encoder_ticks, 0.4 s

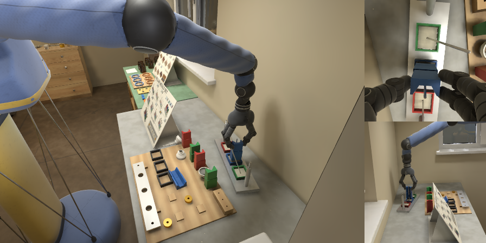R joints 88 35 -117 64 -65 10 -46, 925 -415 879, 0 -1 -100, -98 22 0, 39, tips 0 -31 176, 15 30 178, -15 30 178. Torso joints 844. Base. Camera 462 -1011 1471, 27 79 -54, 94 -34 -4
3053,2447,719,2772,1313,2160,1524,39,0,-31,176,15,30,178,-15,30,178,844,0,0,2048

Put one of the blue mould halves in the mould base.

3044,2442,717,2763,1316,2158,1522,24,0,-20,173,15,21,176,-15,21,175,844,0,0,2048
